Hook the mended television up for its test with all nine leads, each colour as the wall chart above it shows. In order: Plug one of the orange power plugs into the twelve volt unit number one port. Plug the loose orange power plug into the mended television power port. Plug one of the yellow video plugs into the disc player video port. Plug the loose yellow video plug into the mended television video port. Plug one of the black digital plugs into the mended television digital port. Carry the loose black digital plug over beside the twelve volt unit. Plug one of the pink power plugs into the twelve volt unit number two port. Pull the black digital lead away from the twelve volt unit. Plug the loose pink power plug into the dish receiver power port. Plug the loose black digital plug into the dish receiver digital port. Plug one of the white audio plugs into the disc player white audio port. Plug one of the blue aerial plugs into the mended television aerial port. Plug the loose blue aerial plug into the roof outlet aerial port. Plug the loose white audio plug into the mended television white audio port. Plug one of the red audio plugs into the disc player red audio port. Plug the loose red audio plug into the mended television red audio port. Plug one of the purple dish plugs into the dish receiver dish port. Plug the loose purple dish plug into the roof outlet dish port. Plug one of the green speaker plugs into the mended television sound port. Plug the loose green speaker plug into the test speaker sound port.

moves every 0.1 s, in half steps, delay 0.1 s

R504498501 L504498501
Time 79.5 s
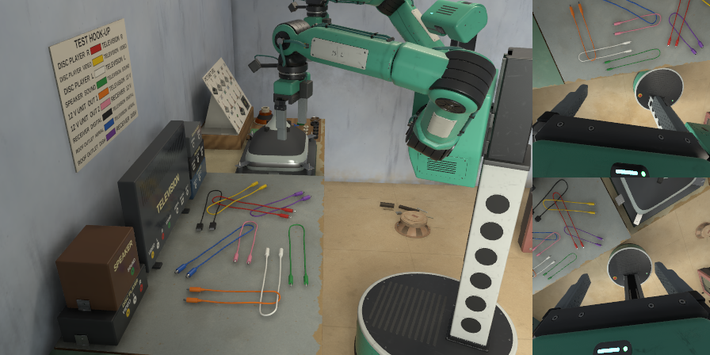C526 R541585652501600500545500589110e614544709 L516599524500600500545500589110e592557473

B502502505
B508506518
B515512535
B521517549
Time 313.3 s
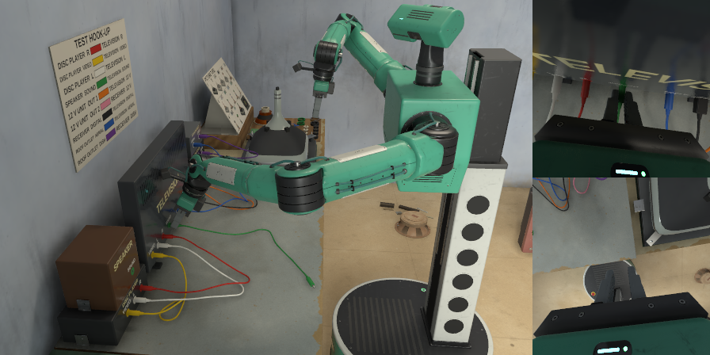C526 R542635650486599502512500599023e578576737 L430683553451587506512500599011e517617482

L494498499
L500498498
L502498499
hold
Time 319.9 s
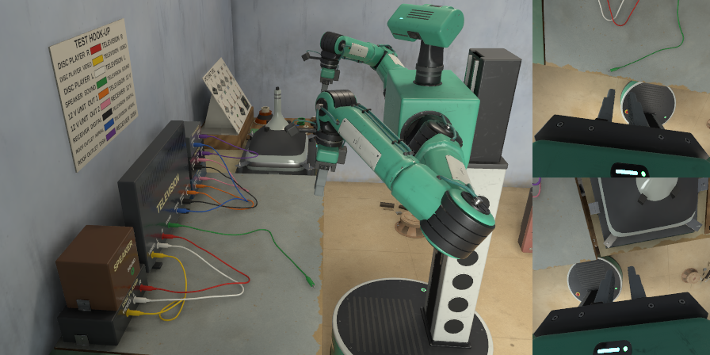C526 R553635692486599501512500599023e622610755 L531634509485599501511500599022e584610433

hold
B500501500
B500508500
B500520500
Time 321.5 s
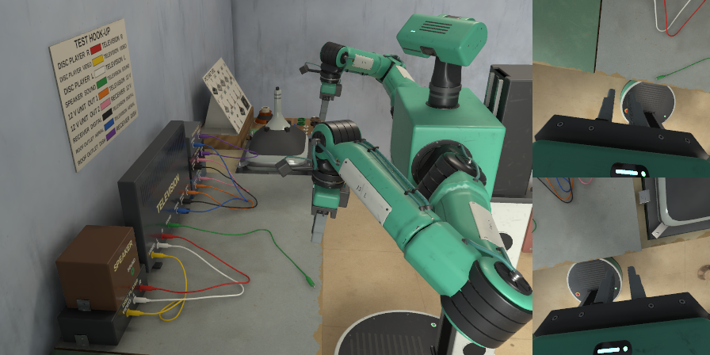C526 R547635643487599502513500599023e617610706 L524634459486599502511500599022e577610384

hold
L501502494
hold
hold
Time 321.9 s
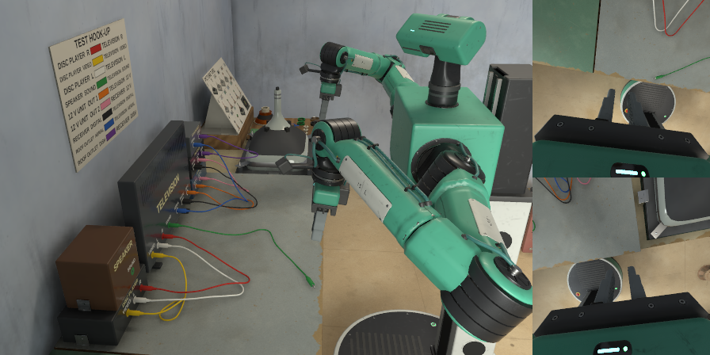C526 R548635644487599501513500599023e617610706 L525634460486599502511500599022e577610384

hold
L501510513500510502500
L501524523501524502500
L498526524501542502500
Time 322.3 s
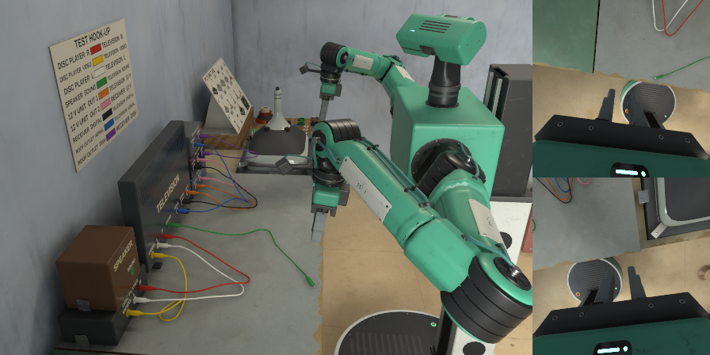C526 R548635644486599501513500599023e617610706 L525635461485599502514500599022e577610384

L497522520501556504500
L495522519502560507500
L497522520505562505500
L501520521505562505500
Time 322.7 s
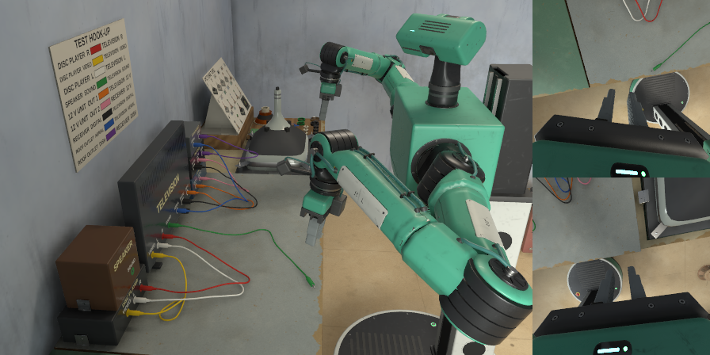C526 R548635644487599501513500599023e617610706 L523641466485598509550500586022e577611384

L503520521503562505500
L505522522503562503500
L508522525505562503503
L508520525505560503500
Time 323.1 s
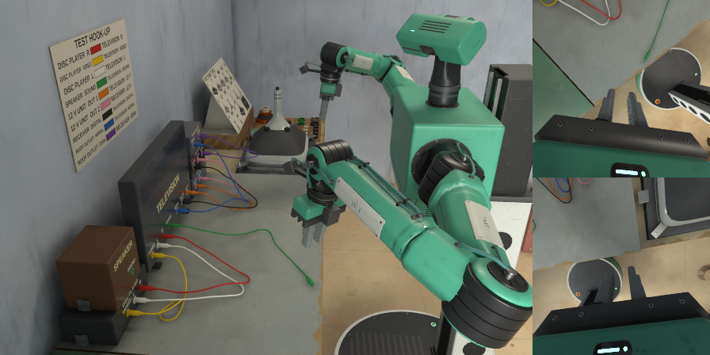C526 R548635644486599501513500599023e617610706 L523646471489598518585500553022e577612384

L509520523506560501500
L509522523506562499500
L507522522506562501500
L507522522506562501500e473490510
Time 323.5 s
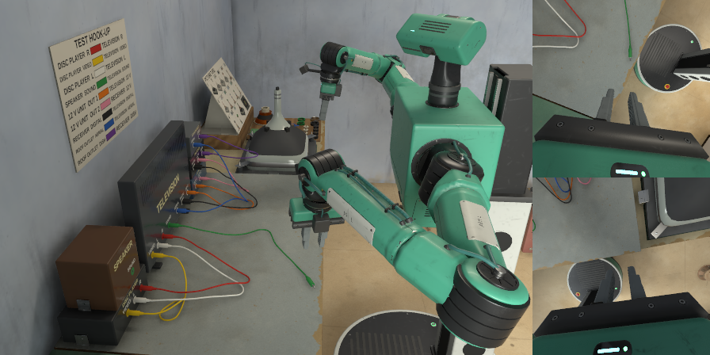C526 R548635644486599501513500599023e617610706 L525651476498597526600499509025e575613385

L507522522506562499500
L505520522504562499500
L505522522504562499500
L503522519505560497500
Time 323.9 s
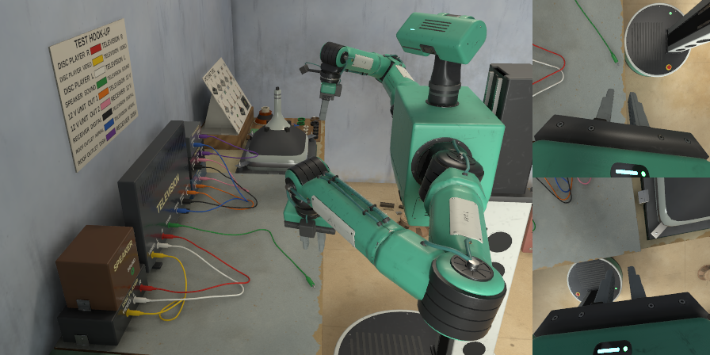C526 R548635644486599501513500599023e617609706 L526656481512595528593500462025e567611387

L505522520505560497500
L503522519505562497500e444492525
L503522521503562497503
L503520521503562497500
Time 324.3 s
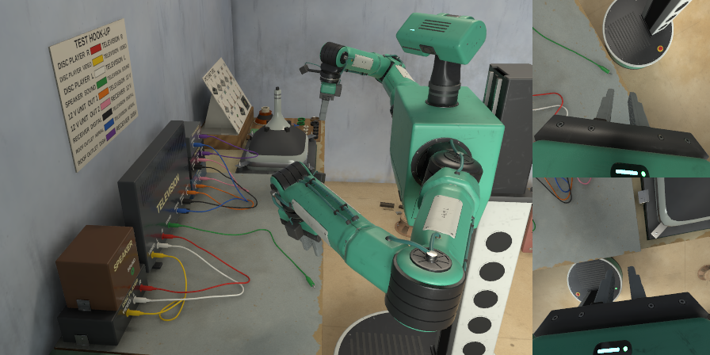C526 R548635644486599501513500599023e617609706 L526661486526594522565500424025e555610392

L503522519503562495500
L504522517501560494500
L503522519501560496500e438498544
L503522519501562496500
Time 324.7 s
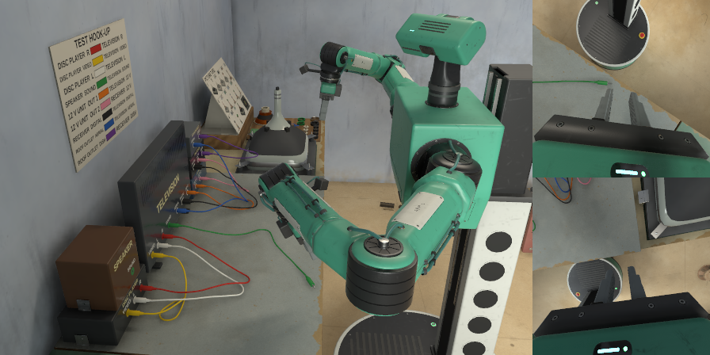C526 R548635644486599501513500599023e617610706 L526666490538592509523499403028e541611400

L503522519501562494500
L502524519499560494500
L502524517499560496500e445506556
L504524517499562496500e448502559
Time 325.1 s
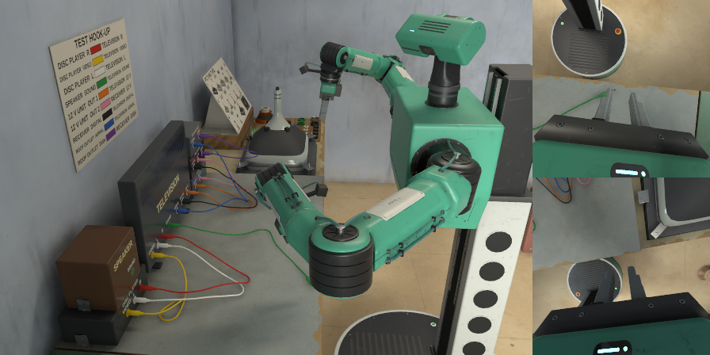C526 R548635644486599501513500599023e617610706 L526671495542590490477500403028e528612411

Re498498500 L504524517497562497500
L502522517497560497500
L502524517497560495500
L502528515497560495500
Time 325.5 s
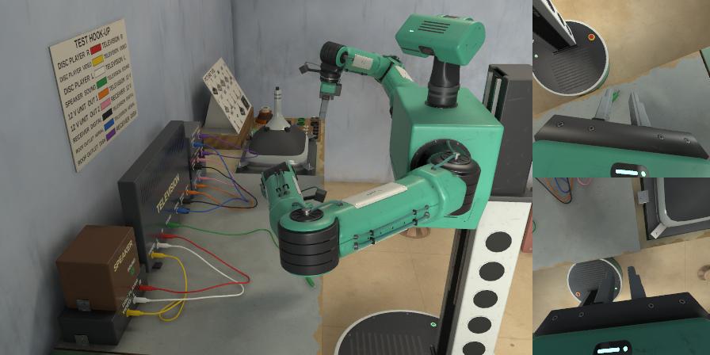C526 R547635644486599501513501599023e617609706 L527677499535589469435499424028e517612425

L501524515497558497500e465488559
L502518509496546499500e473478549
L502512507498532501500e483488537
L501508502500518500500e492500515
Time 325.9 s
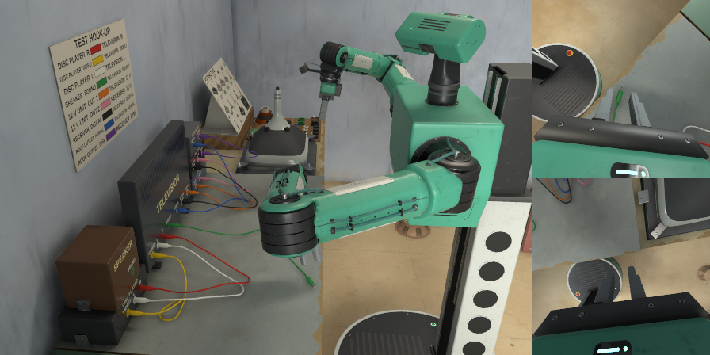C526 R547635644487599501513500599023e617609706 L526682502523587456411500455028e509612437

Le499502506
hold
hold
hold
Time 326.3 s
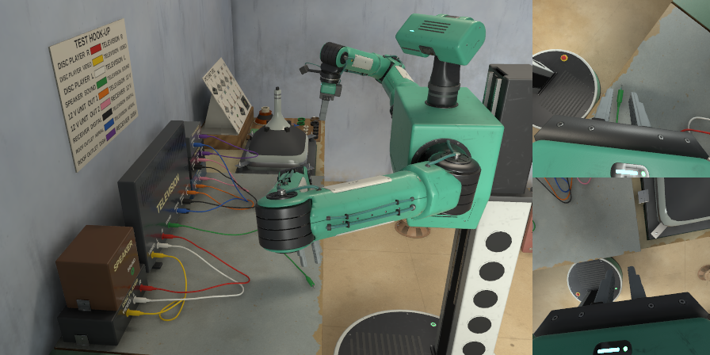C526 R548635644486599501513501599023e617610706 L527684502517586453406500465028e508612440

L502498499
L503512497
L501538494
L499554494
